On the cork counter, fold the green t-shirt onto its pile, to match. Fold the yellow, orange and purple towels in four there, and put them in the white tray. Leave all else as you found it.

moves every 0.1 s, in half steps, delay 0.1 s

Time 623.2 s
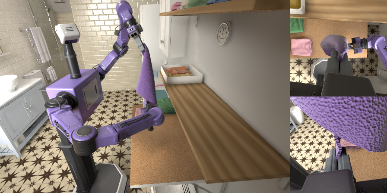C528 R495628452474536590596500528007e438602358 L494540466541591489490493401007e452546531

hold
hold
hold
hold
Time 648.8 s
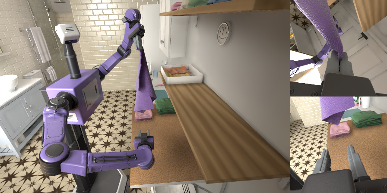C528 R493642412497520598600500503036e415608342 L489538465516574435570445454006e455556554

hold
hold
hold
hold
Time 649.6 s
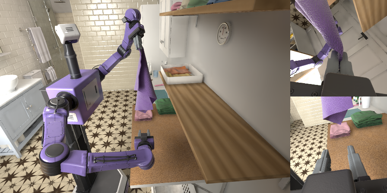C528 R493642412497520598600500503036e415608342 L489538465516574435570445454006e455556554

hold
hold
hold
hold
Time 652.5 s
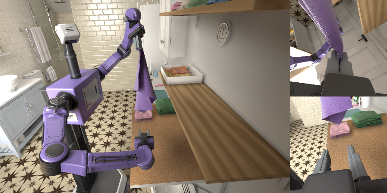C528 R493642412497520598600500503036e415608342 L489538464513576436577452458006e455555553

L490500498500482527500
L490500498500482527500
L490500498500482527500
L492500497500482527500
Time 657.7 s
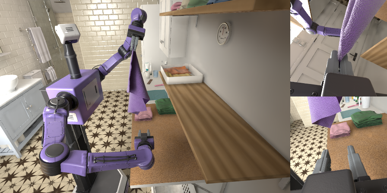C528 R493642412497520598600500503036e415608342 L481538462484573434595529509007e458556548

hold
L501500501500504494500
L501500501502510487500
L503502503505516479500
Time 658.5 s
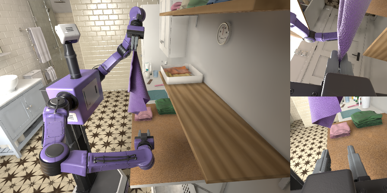C528 R493642412497520598600500503036e415608342 L482538462491579440600508495006e455553547

L507500505507522466500
L508500503507522466500
L508502503507522466500
L508502503509522465500
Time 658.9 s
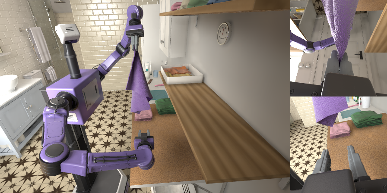C528 R493642412497520598600500503036e415608342 L483538463499583444598490483006e454551547

L506500503507524466500
L506500503507524466500
L506500503507524466500
L508500503507522466500
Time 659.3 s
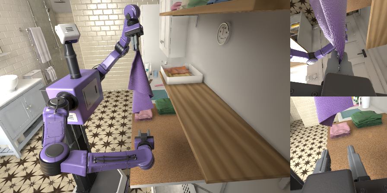C528 R493642412497520598600500503036e415608342 L485539463508585447591471468006e452549547

L508498503507522466500
L508498503507522466500
L507498502509522465500
L507500502510524469500
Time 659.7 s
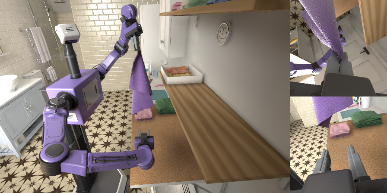C528 R493642412497520598600500503036e415608342 L486539464519584449578456455006e451548548

L506500503514526474500
L506500503518528478500
L506502503522528480500
L506502503524528481500
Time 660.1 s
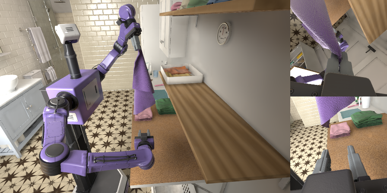C528 R493642412497521598600500503036e415608342 L487539464525585454561449439007e450547549

L506502503525528483500
L506502503525530483500
L506502503525530483500
L507502505525530483500
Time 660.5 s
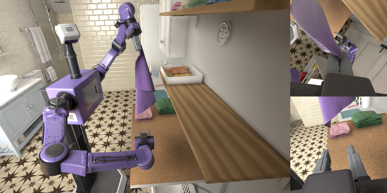C528 R493642412497520598600500503036e415608342 L489539465526589462543454422007e447544545

L507500505525528483500
L507500505525528483500
L508500503525528483500
L508500503525530483500
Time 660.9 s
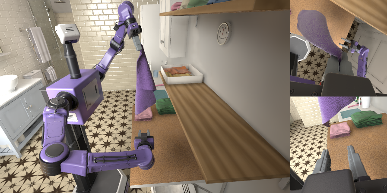C528 R493642412497520598600500503036e415608342 L490540465530591472521465409006e444540541

L508500503524530481500
L508500503524528481500
L507500505522528483500
L506500503521524487500
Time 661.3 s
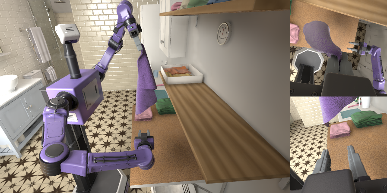C528 R493642412497520598600500503036e415608342 L491540466535591479504476403006e443539539

L504500502516520488500
hold
hold
hold
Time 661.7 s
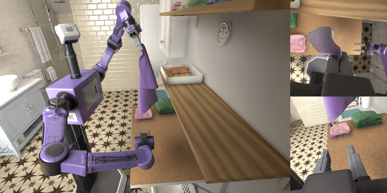C528 R493642412497520598600500503036e415608342 L492540466539591483492485402006e441538538

hold
hold
hold
hold
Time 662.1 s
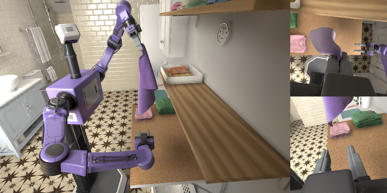C528 R493642412497521598600500503036e415608342 L492540466539591483492484402006e441538538

hold
hold
hold
hold
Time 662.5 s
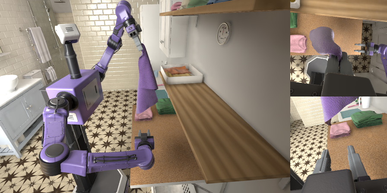C528 R493642412497520598600500503036e415608342 L492540466539591483492484402006e441538538

hold
hold
hold
hold
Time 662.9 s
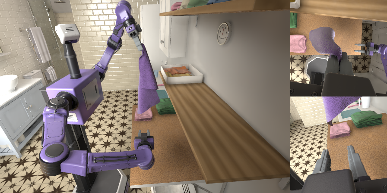C528 R493642412497520598600500503036e415608342 L492540466539591483492484402007e441538538

hold
hold
hold
hold
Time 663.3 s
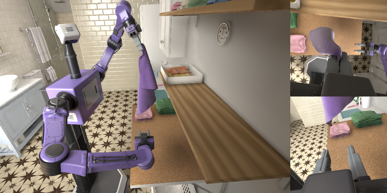C528 R493642412497520598600500503036e415608342 L492540466539591483492484402007e441538538

hold
hold
hold
hold
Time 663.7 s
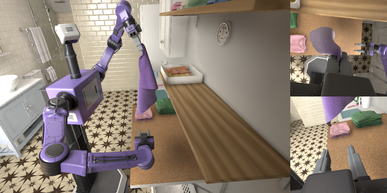C528 R493642412497520598600500503036e415608342 L492540466539591483492484402007e441538538

hold
hold
hold
hold
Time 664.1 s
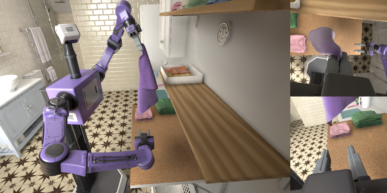C528 R493642412497520598600500503036e415608342 L492540466539591483492484402007e441538538

hold
hold
hold
hold
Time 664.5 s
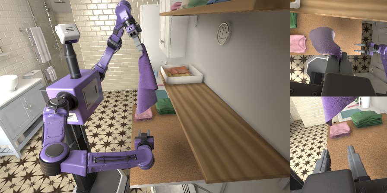C528 R493642412497520598600500503036e415608342 L492540466539591483492484402007e441538538

hold
hold
hold
hold
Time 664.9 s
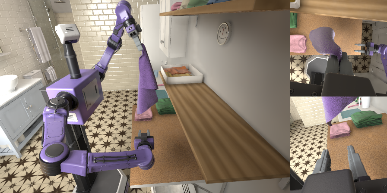C528 R493642412497520598600500503036e415608342 L492540466539591483492484402007e441538538

hold
hold
hold
hold
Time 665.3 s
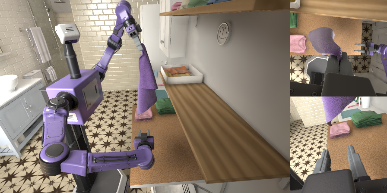C528 R493642412497520598600500503036e415608342 L492540466539591483492484402007e441538538

hold
hold
hold
hold
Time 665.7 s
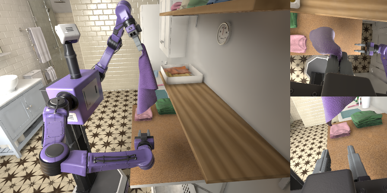C528 R493642412497520598600500503036e415608342 L492540466539591483492484402007e441538538

hold
hold
hold
hold
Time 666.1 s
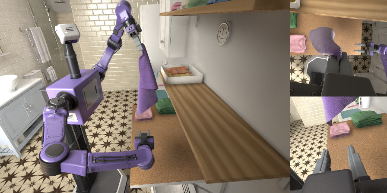C528 R493642412497520598600500503036e415608342 L492540466539591483492484402007e441538538

hold
L499500501497496503500
L499500501493492507500
L497500500485484511500
L499500499482480513500
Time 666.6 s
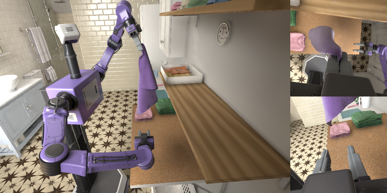C528 R493642412497520598600500503036e415608342 L492540466537591481497480402007e442538538

L497498497478476514500
L497498497478476514500
L496498498478474514500
L496498498478474514500e519518515
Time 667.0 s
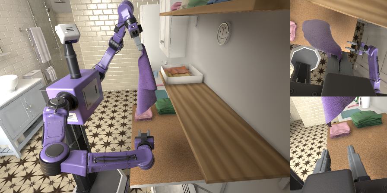C528 R493642412497520598600500503036e415608342 L492540465532591474514468406007e444540540

L496498498477474516500
L496498498477476516500
L497498497477476516500
L497496497478476514500
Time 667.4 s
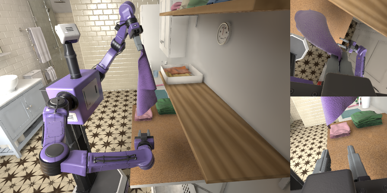C528 R493642412497521598600500503036e415608342 L491539465529590467529459414006e446542542

L497496497478474514500
L496496498478474514500
L497498497478474514500
L499496499478476514500
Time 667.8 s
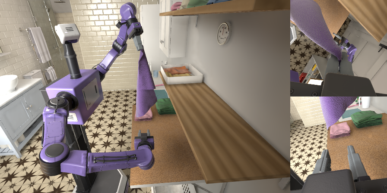C528 R493642412497520598600500503036e415608342 L490539464527587459546451426006e449545545

L499498499478476514500
L499496499477476516500
L497496497477474516500
L499496499478474514500
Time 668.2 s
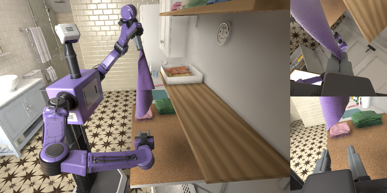C528 R493642412497520598600500503036e415608342 L490538464526583450563446444006e451549549

L497498497478474514500
L499496499478476514500
L497496497477476516500
L497496497478476517500
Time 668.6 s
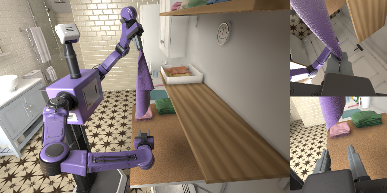C528 R493642412497521598600500503036e415608342 L490538463527578443575446462006e453552552

L497496497479476519500
L494496497481478520500
L494496497482478522500
L494496497482478522500
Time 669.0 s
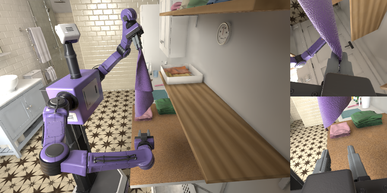C528 R493642412497520598600500503036e415608342 L489537463526573437586452480006e454555554

L494496497481478520500
L496496496479478522500
L496498496479478522500
L497496497479478522500
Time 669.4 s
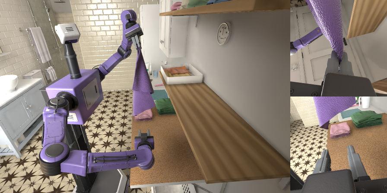C528 R493642412497521598600500503036e415608342 L489537462526569432593463498007e456558556

L496496498481478520500
L494496497482478522500
L494496497482478522500
L496496496482478522500
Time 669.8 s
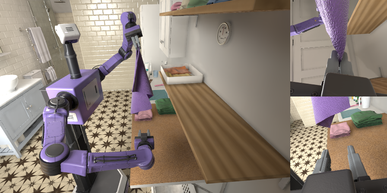C528 R493642412497521598600500503036e415608342 L488536462527564428596474513006e456560558

L497496497479476522500
L497496497481478520500
L497496500483480518500
L497496500488486514500
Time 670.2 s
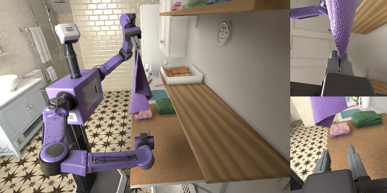C528 R493642412497521598600500503036e415608342 L488535461529559425595491530006e457563560

L497498500491490508500
hold
hold
hold
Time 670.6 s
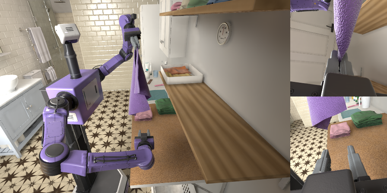C528 R493642412497520598600500503036e415608342 L487535461530557424594495534006e457563561

hold
hold
hold
hold
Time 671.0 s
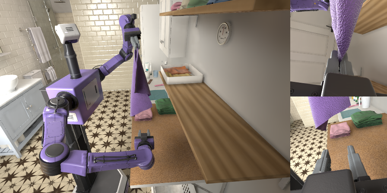C528 R493642412497520598600500503036e415608342 L487535461530557424594495534006e457563561

hold
L500498500
hold
hold
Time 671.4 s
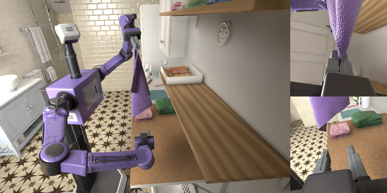C528 R493642412497521598600500503036e415608342 L487535461530557424594495534007e457563561

hold
hold
hold
hold
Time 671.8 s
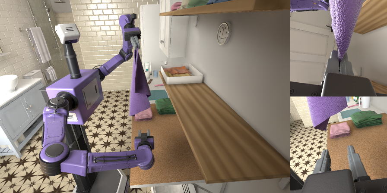C528 R493642412497520598600500503036e415608342 L487535461530557424594495534007e457563560

hold
L500500500
hold
hold
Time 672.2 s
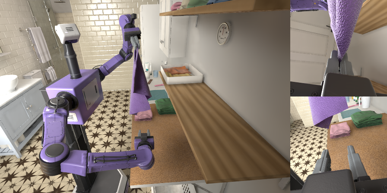C528 R493642412497520598600500503036e415608342 L487535461530557424594495534007e457563560

hold
hold
hold
hold
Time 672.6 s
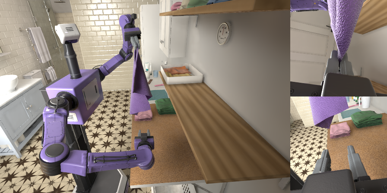C528 R493642412497520598600500503036e415608342 L487535461530557424594495534007e457563560

hold
hold
hold
hold
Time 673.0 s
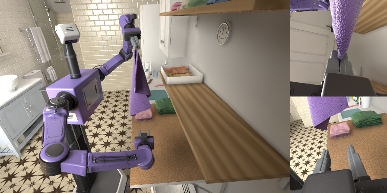C528 R493642412497520598600500503036e415608342 L487535461530557424594495534007e457563560

hold
hold
hold
hold
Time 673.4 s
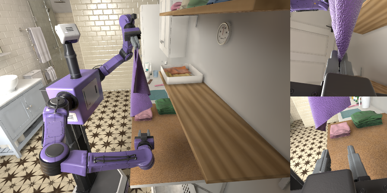C528 R493642412497520598600500503036e415608342 L487535461530557424594495534007e457563560

hold
hold
hold
hold
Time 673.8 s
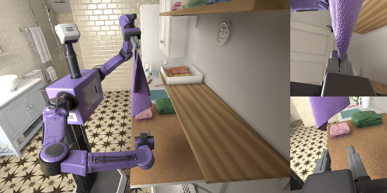C528 R493642412497520598600500503036e415608342 L487535461530557424594495534007e457563560

hold
hold
hold
hold
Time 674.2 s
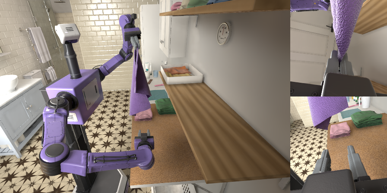C528 R493642412497520598600500503036e415608342 L487535461530557424594495534007e457563560

hold
hold
hold
hold
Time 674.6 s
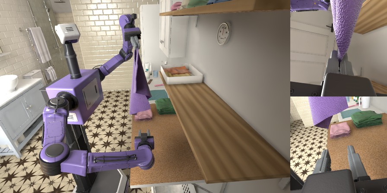C528 R493642412497520598600500503036e415608342 L487535461530557424594495534007e457563560

hold
hold
hold
hold
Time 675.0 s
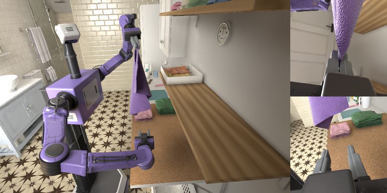C528 R493642412497520598600500503036e415608342 L487535461530557424594496534007e457563560

hold
hold
hold
hold
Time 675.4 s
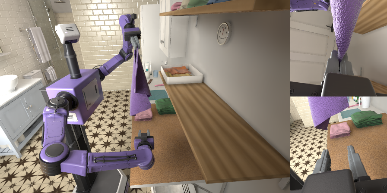C528 R493642412497520598600500503036e415608342 L487535461530557424594495534007e457563560

hold
hold
hold
hold
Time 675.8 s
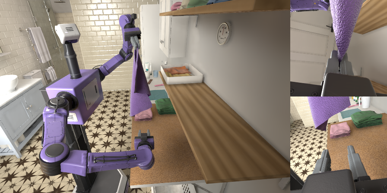C528 R493642412497520598600500503036e415608342 L487535461530557424594496534007e457563560

hold
hold
hold
hold
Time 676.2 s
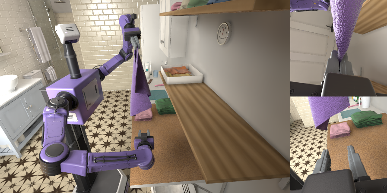C528 R493642412497520598600500503036e415608342 L487535461530557424594496534007e457563560

hold
hold
hold
hold
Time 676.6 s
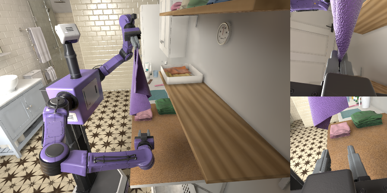C528 R493642412497520598600500503036e415608342 L487535461530557424594496534007e457563560

hold
hold
hold
hold
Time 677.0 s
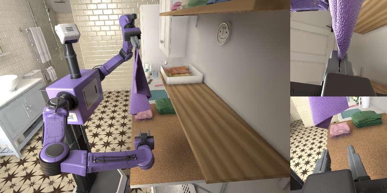C528 R493642412497520598600500503036e415608342 L487535461530557424594495534006e457563560

hold
hold
hold
hold
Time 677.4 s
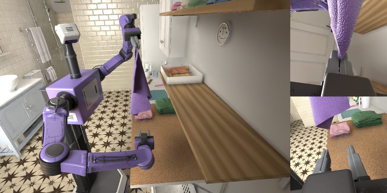C528 R493642412497520598600500503036e415608342 L487535461530557424594495534006e457563560

hold
hold
hold
hold
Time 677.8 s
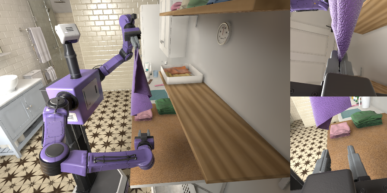C528 R493642412497520598600500503036e415608342 L487535461530557424594495534006e457563560

hold
hold
hold
hold
